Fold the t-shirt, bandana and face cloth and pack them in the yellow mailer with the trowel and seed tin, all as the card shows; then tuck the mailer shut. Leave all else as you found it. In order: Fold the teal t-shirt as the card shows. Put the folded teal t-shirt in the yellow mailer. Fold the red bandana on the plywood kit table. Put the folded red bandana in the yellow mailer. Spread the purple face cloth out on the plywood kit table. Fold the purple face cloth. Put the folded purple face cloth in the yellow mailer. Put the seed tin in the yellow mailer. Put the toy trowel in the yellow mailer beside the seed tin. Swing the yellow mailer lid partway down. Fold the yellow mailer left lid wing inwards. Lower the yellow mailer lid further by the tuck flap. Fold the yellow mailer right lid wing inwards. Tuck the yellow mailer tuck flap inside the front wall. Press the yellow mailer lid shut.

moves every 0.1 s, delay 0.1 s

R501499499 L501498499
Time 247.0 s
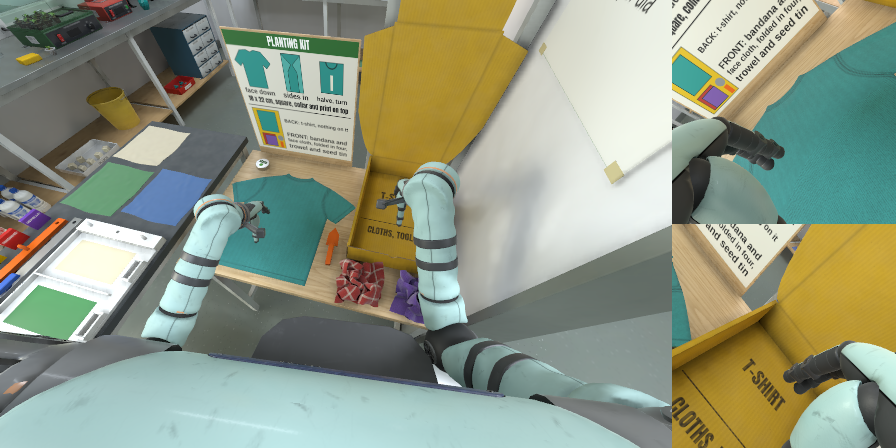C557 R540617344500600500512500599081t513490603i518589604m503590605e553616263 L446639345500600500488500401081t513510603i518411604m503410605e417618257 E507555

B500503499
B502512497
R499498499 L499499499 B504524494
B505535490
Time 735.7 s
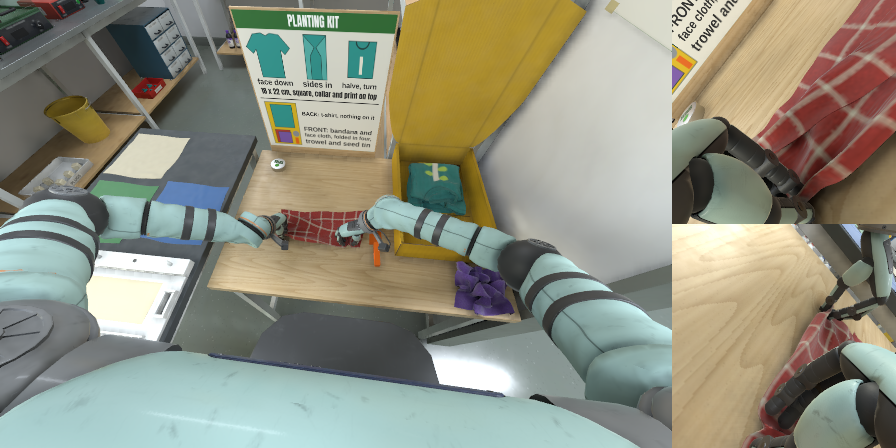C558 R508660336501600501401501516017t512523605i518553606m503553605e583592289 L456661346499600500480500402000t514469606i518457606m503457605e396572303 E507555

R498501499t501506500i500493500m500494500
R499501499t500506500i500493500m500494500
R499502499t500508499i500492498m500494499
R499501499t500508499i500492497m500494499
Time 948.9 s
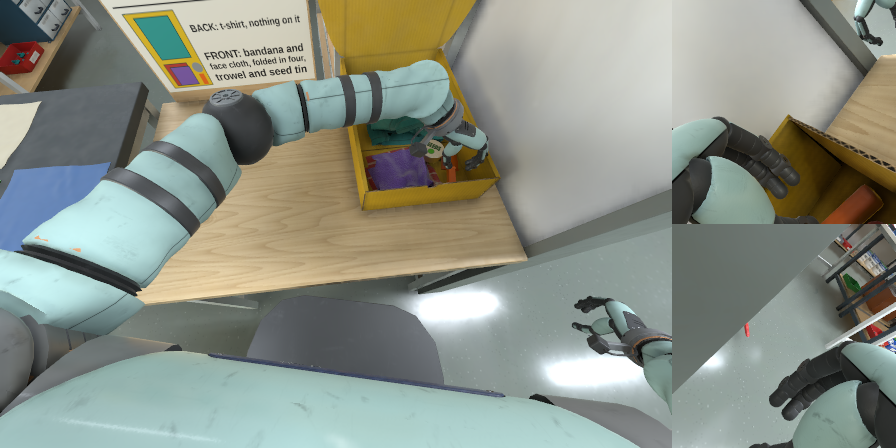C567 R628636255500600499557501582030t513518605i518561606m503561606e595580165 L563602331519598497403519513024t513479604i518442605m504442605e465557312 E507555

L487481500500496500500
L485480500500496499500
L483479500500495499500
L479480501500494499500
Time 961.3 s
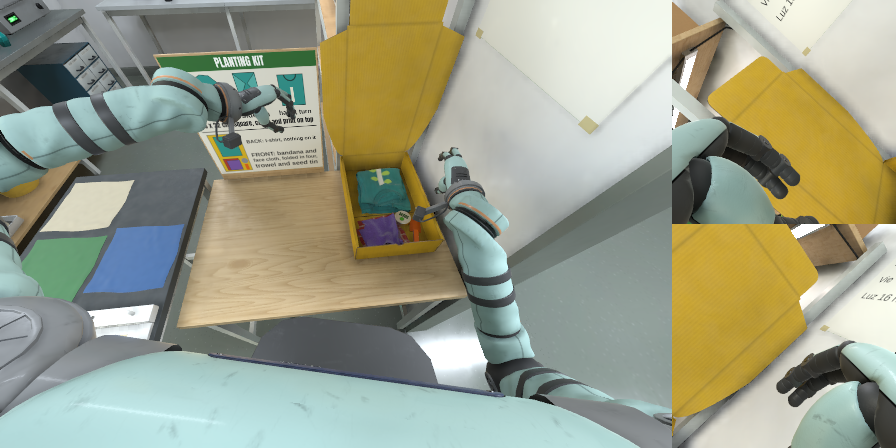C556 R561595352512577563513436576060t513503605i518576606m503575606e579619251 L472573371535586536439550438024t513479604i518442605m504442605e383546297 E507555

hold
hold
B500500504
B500500515
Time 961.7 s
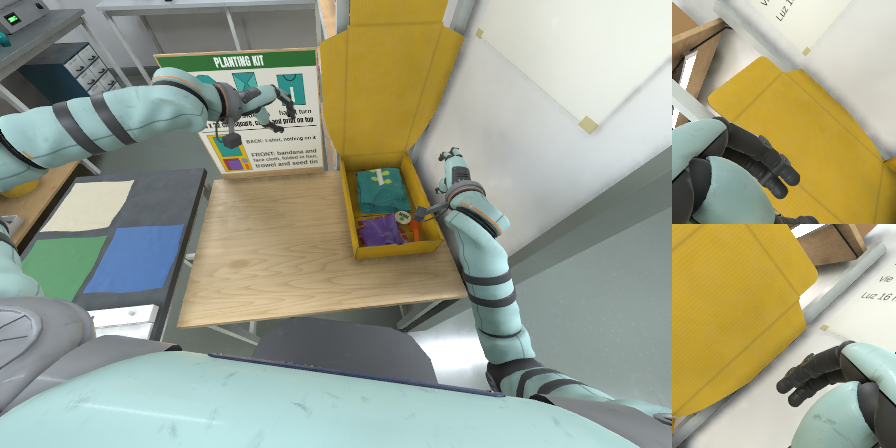C556 R562595352512577563513436576060t512503605i518576606m503575606e579619251 L472573371535586536439550438024t513479604i518442605m504442605e383546297 E507555

B501499531
B501498546
B501498557
B501499564
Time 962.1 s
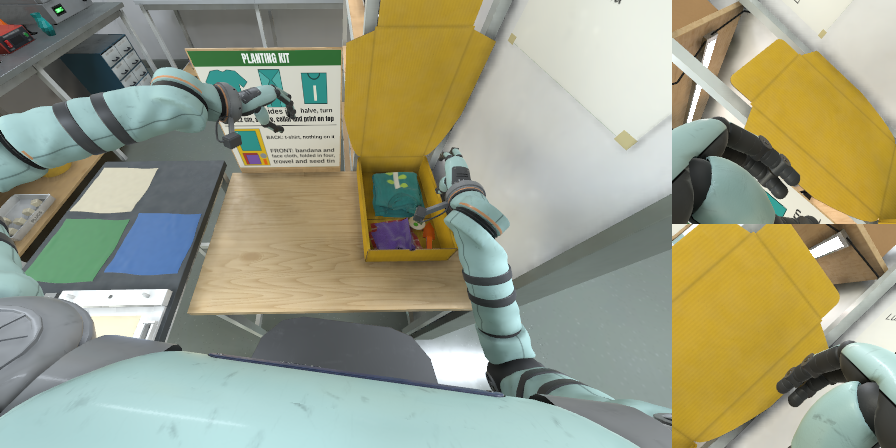C556 R562595352512577563513436576060t512503605i518576606m503575606e579619249 L472573371535587535439550438024t513479604i518442605m504442605e384546300 E507555

B502499566
B502499564
B501499557
B500499546
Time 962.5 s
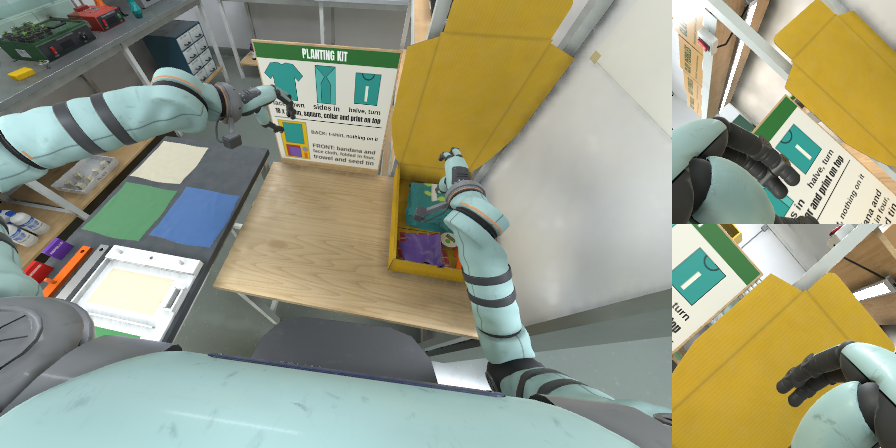C556 R562595352512577563513436576060t513503605i518576606m503575606e579619249 L472573371536586536439550438024t513479604i518442605m504442605e385546300 E507555

R501498498 B500499532
B501499516
hold
hold
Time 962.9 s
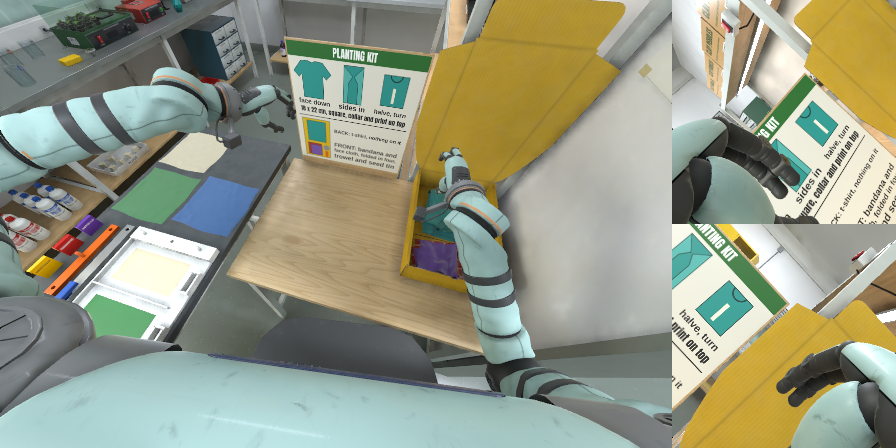C556 R562594352512577563513436576060t512503605i518576606m503575606e579619251 L472573371536586536439550439024t513479604i518442605m504442605e383546298 E507555

hold
hold
hold
E496497
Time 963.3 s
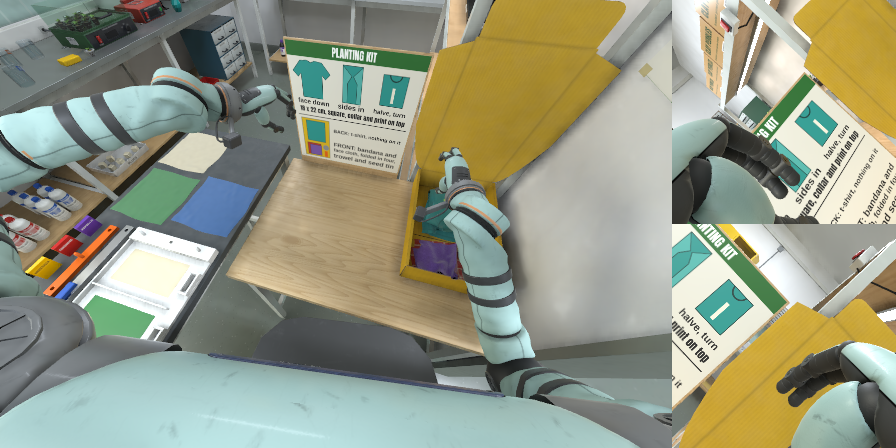C556 R562595352512577563513436576060t512503605i518576606m503575606e579619251 L472573371535587535439550438024t513479604i518442605m504442605e383546297 E507555

E476482
E445458
E414435
E397422
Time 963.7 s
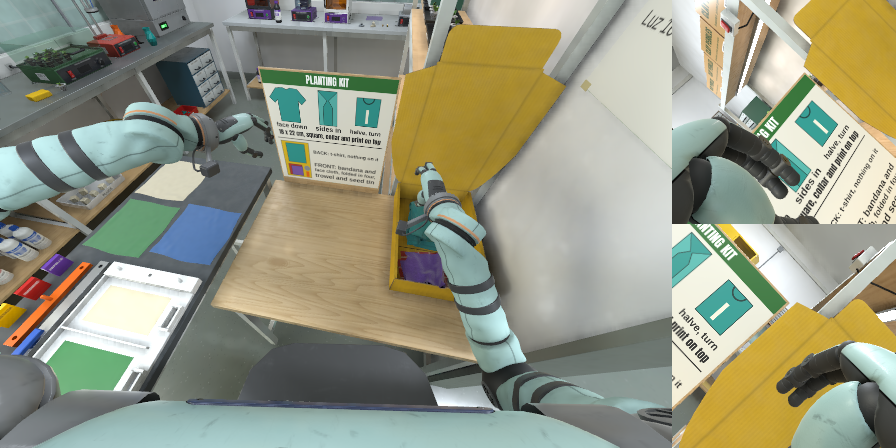C552 R551596356506577564506436577060t513503605i518576606m503575606e577620257 L459574367532586539445550433024t513479604i518442605m504442605e378547285 E501551

E399424
E422441
hold
hold
